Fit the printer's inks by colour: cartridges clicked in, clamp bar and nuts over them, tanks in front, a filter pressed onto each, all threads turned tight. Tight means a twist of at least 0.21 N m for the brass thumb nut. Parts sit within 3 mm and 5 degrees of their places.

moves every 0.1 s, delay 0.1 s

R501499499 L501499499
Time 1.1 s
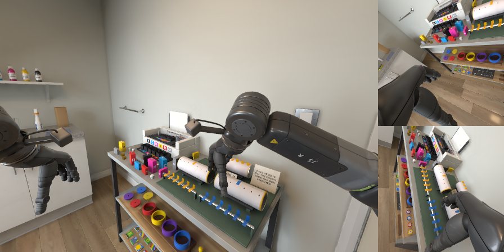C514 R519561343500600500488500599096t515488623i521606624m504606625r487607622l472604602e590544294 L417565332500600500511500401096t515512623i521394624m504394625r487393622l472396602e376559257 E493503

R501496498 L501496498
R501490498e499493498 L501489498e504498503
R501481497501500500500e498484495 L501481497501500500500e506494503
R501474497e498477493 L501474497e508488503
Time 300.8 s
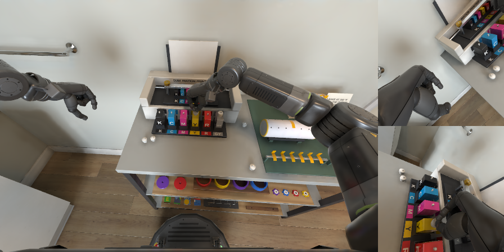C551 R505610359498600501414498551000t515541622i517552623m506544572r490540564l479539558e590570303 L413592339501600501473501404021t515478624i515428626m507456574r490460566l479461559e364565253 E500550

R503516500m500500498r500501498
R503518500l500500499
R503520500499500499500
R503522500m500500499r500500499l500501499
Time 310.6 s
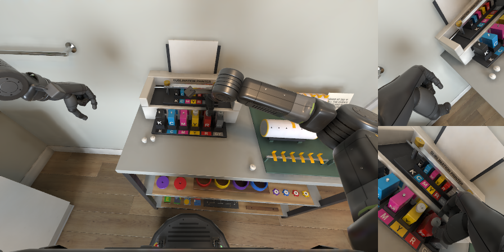C552 R518610358501600500489500599016t515525624i515566626m507545564r490543556l478542551e593570301 L413592339501600500473501404021t515478624i515428626m507456574r490460566l479461559e364565252 E500550

Rt500501500m499498507r500499504l501498506
Rm499498506r500498506l500499503
Rm500500503r500499505l500500503
Rm500500502l500500502
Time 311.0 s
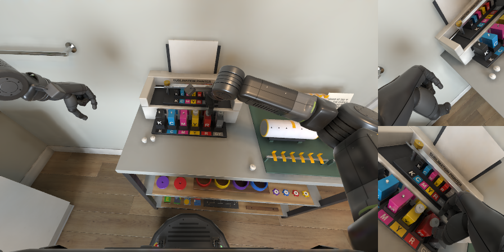C552 R518609358501600500489500599016t515525624i515568625m506543571r490541562l478540557e593569301 L413592339501600500473500404021t515478624i515428626m507456574r490460566l479461559e364565252 E500550

Rt500506500i500496500m500500503r500500503l501499503
Rt500511500i501490500
R501500499501500500500i501490501
Rt501512497i501489497m500500499r500500499l500500499
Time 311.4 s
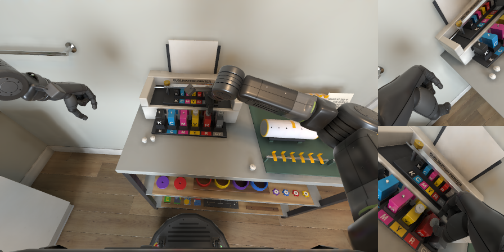C552 R518609358501600500489500599006t515532625i516563625m506543574r490540566l479539560e593569301 L413592339501600500473501404021t515478624i515428626m507456574r490460566l479461559e364565252 E500550

Rt500501500i500499500m500501500r499500500l500501500
Rt500505498i501493498m500500499r500500499
R501501499t502519492i504480492m500500498r500500498l500500498
R501503499t500498500i500501500m500500501r501500500l500499500
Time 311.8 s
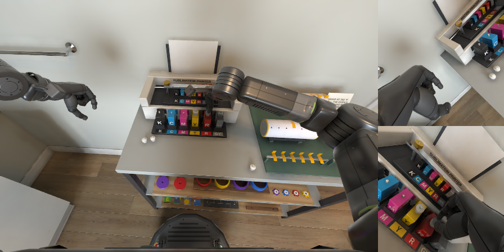C552 R518609358501600501489500599000t516539623i517555624m506544574r490540566l479540559e593569301 L413592339501600500473501404021t515478624i515428626m507456574r490460566l479461559e364565252 E500550

R501505499t501512496i502490496m500500499r500500499l500500499
R501506499t499495502i499506502m500500502r500500501l500500501
R501507499t500501500i500499500m500500499
R502509499t500501500i500498500m500500498r500500499l500500499
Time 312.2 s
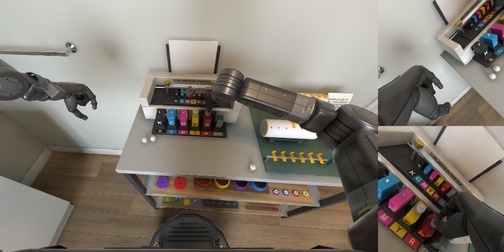C551 R518610358501600501489499599000t515541623i517553624m506544574r490540565l478539559e593570301 L413592339501600500473501404021t515478624i515428626m507456574r490460566l479461559e364565252 E500550

R502511499m500500497r500500498l501500498
R503512499m500500497r500500497
R503515499t501501500l500501498
R503517499m500500498r500501498l500501498
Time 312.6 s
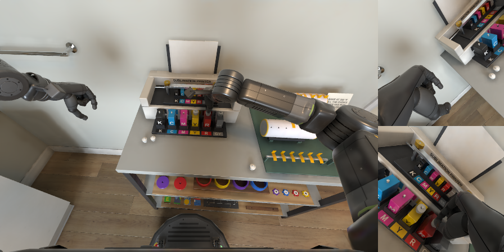C551 R518610359501600502489498599000t515541622i517553624m506544571r490540563l479539557e593571302 L413592339501600501473501404021t515478624i515428626m507456574r490460566l479461559e364565253 E500550

R503519499m500500498r500501498e499504499
R503521499m500500497r500501498l500501498
R503523499i500498499m500500497r500500497l500501498
R501501502500500500500t501501500i500499499m500500497r499501498
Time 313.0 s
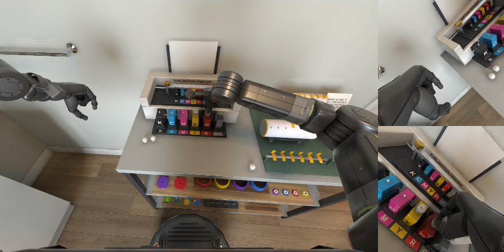C551 R518611359501600503489497599000t515541622i517552624m506544568r490541561l478541555e593570302 L413592339501600501473501404021t515478624i515428626m507456574r490460566l479461559e364565254 E500550

Rr499501498
R501501503
hold
hold
